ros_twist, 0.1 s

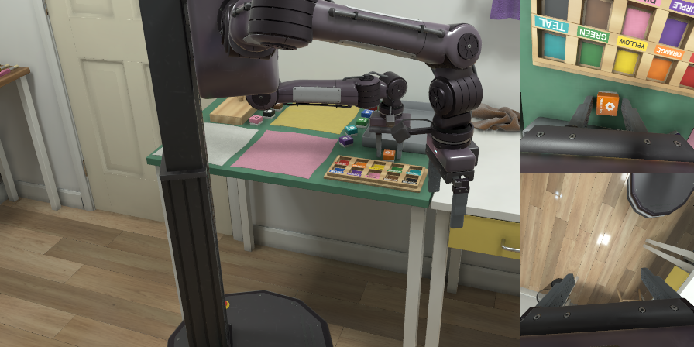R 386 -478 265, 0 0 -100, 0 100 0, 110. L 464 173 22, 0 0 -100, -93 36 0, 47. Base. Camera 32 -1375 862, 3 87 -49, 99 -7 -7

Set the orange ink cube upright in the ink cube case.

right_twist: {linear: {x: 0.000, y: 0.000, z: 0.000}, angular: {x: 0.00, y: 0.00, z: 0.00}}
right_gripper: {position: 0.110}
left_twist: {linear: {x: 0.003, y: 0.002, z: -0.003}, angular: {x: 0.02, y: 0.02, z: 0.00}}
left_gripper: {position: 0.042}
cmd_vel: {linear: {x: 0.000, y: 0.000}, angular: {z: 0.00}}
